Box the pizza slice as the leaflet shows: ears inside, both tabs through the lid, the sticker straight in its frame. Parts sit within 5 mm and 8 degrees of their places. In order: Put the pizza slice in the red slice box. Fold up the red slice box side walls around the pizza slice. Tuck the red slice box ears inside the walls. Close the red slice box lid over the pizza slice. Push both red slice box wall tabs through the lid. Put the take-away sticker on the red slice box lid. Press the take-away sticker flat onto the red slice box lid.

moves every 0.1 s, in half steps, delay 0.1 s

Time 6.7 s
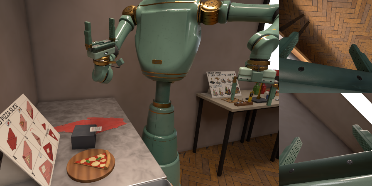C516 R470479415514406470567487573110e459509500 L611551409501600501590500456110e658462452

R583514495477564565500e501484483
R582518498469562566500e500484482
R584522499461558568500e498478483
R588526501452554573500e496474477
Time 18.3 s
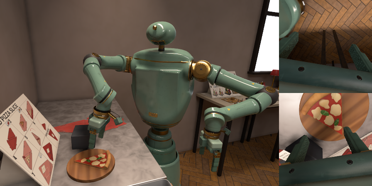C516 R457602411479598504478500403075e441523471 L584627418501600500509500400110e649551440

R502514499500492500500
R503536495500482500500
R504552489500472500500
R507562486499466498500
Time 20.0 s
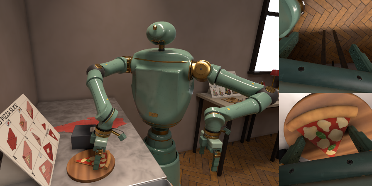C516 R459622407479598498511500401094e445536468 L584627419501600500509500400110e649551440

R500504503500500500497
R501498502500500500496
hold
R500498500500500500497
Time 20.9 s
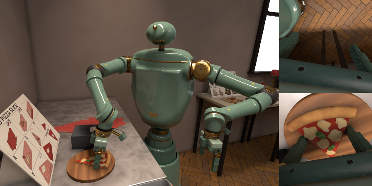C516 R458622407479598498511500401086e444536468 L584627418501600500509500400110e649551440

hold
R501498502500500500497
R501500502500500500496
R500500500500500500509
R500500500500500500497
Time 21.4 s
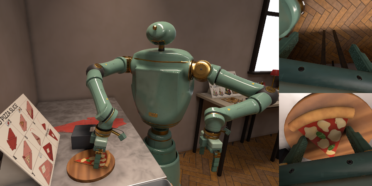C516 R459621407479598498511500401083e445536468 L584627418501600500509500400110e649551440

hold
hold
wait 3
R500500500500500500497
R500500500500500500496
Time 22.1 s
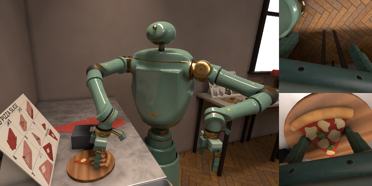C516 R459622407479598498511500401081e445536468 L584627418501600500509500400110e649551440

R500500503500500500509
R500498503500500500497
hold
R500498500
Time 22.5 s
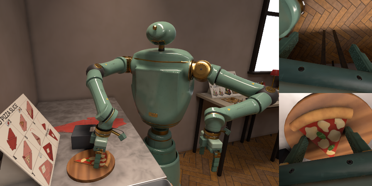C516 R459622407479598498511500401079e444536468 L584627418501600500509500400110e649551440

hold
hold
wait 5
R501494502500500500497
R501490502500500500509
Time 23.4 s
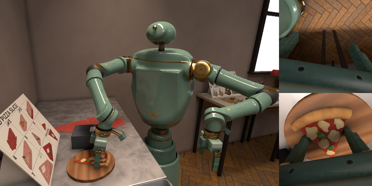C516 R459621407479598498511500401077e445536468 L584627418501600500509500400110e649551440

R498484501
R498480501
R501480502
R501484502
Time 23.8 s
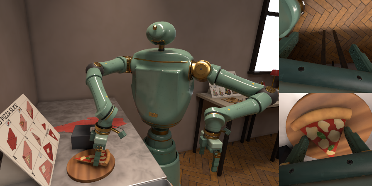C516 R459618407479598498511500401077e444533469 L584627418501600500509500400110e649551440

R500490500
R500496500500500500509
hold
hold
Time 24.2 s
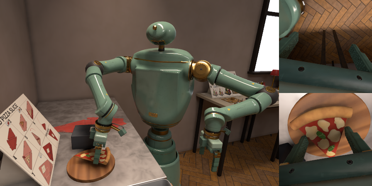C516 R459616407479598498511500401079e444532469 L584627418501600500509500400110e649551440

hold
hold
R519496507500510500500 L480494504500520500500
R540494516500522500500 L460490508500540500500
R551492520500528500500 L448486510500554500500
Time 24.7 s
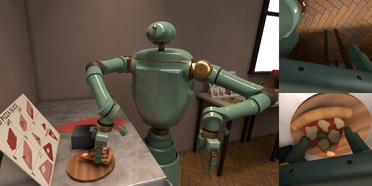C516 R463616409479598500502500400078e445532468 L579626419501600500494500400110e647555439

R558490522500532500500 L441484511500560500500
R562490523500534500500 L438484511499564498500
R557490527500536500500 L438486511499564498500
R548492541500548500500 L437486512500562500500
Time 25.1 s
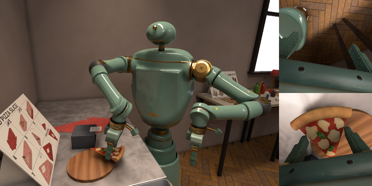C516 R476614414480598505476500403078e450531466 L566623422501600500448500415110e637565433

R536494554502560499500 L435484511498562501500
R528498563502568499500 L435484511498562501500
R523500570502572499500 L437484512500564500500
R521498571502574499500 L438484511500564500500
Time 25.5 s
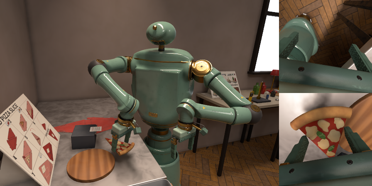C516 R483614427485598513432500427078e445531468 L552620424500600499414500450110e623571427

R519498571503574500500 L438484511500562500500
R507500570503576500500 L437484512500562500500e432520482
R495500568500574500500 L437486512500562500500
R486500567500574500500 L431486512500562500500
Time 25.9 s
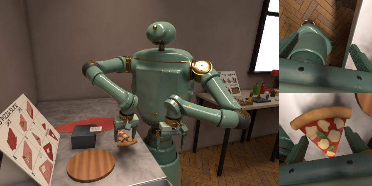C516 R485614442495598519403500476078e435534474 L538616426500600500400500496110e608575422

R483500567502574499500 L427488513500562500500
R481500564502574499500e436532560 L425488514498562501500
R481500564503574500500 L425488514498562501500
R477500562503574500500 L425490514500562500500e419512506
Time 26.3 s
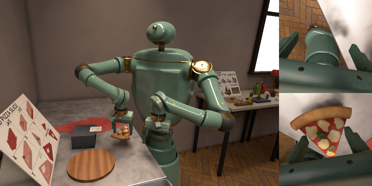C516 R481614457507598519405500532078e421540487 L521614429500600499410500544110e590576420

R471500559502574499500 L425490514500562500500e420510511
R468500559500574500500 L422488514500562503500e423494503
R467500557501574502500 L422488514500562503500
R469498550503564500500 L434492512500554500500
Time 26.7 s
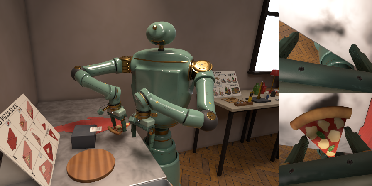C516 R474614470516598512439500579078e409545506 L503612432500600500442500581110e572576421

R477498541502550499500 L448492510500542500500e450486506
R488500523500530500500 L471494506498524501500e476486500
L493498501e496496498
hold
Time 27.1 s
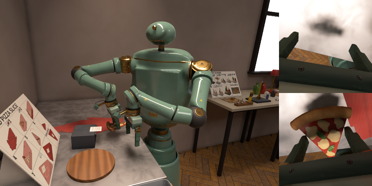C516 R471614475519598508460500591078e406546516 L496611433501600500460501592110e565574422

hold
hold
B495496498
B485490495
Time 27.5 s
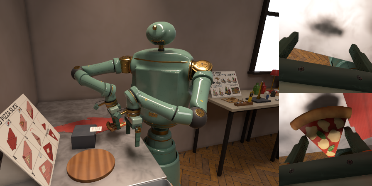C516 R471614476519598509460500591078e405546517 L496611434500600500459500591110e565574423

B476485492
B469480489
B464477487
B462476487
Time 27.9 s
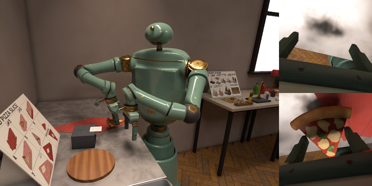C516 R467614494519598508462500593078e404546537 L491611451500600500462500593110e560574438

B464477487
B468479489
B475483492
B484489494
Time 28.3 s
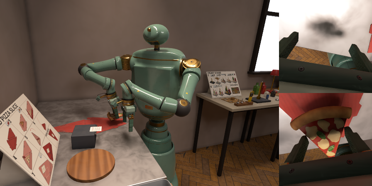C516 R464614514520598507466501594078e402546558 L487611470500600499465501594110e555574454

hold
hold
hold
hold
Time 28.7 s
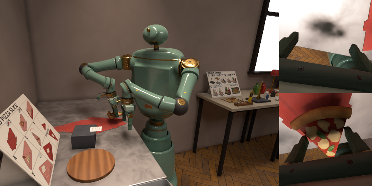C516 R464614515520598507466500594078e402546561 L486611472500600500466500594110e554574456

hold
hold
hold
hold
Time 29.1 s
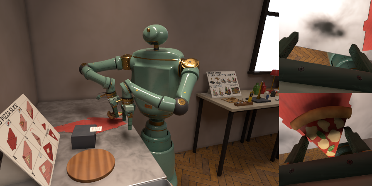C516 R464614516520598507466500594078e402546561 L486611472500600500466500594110e554574456

hold
R484500490 L496500514
R465500477 L492500525
R451500471 L489500533
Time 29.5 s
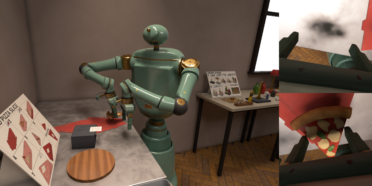C516 R460614513520598507466500594078e402546562 L486611475500600500466500594110e553574456

R446500467 L487500540
R444498466 L488500542
R444500466 L488500539
R453500469 L489500536
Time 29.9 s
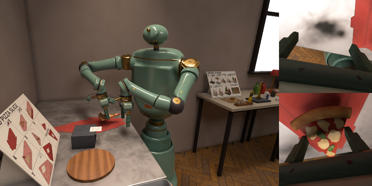C516 R448614506520598507466500594078e401544563 L483611483500600499466501594110e548573459

R464500476 L491502529
R478498487 L496500517
hold
R500498500
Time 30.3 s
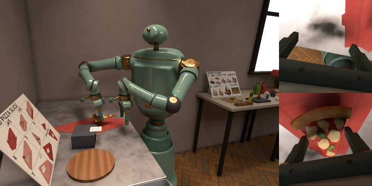C516 R442614502520598507466500594078e401543562 L481612487500600499466501594110e546573460

hold
R501502502
R504518505
R507534505
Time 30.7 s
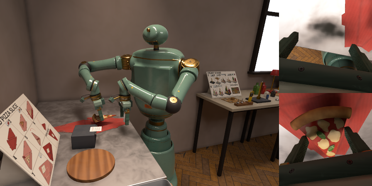C516 R443616503520598507466500594078e401544562 L481612487500600500466500594110e546573460

R508538506
R507534508
R505526506500502500500
R501514502
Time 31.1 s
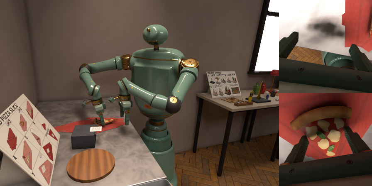C516 R444624504520598507466500594078e402548562 L481612487500600500466500594110e546573460

R500506500
hold
hold
R501498502500500500515 L497508518
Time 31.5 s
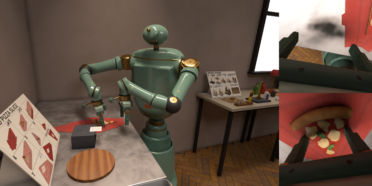C516 R444625504520598507467500594078e402548562 L481612487500600500466500594110e546573460

L496516538502500499500
L493522551e482522528
R498500501 L493524553502500499500e482524534
R497500500 L493526556
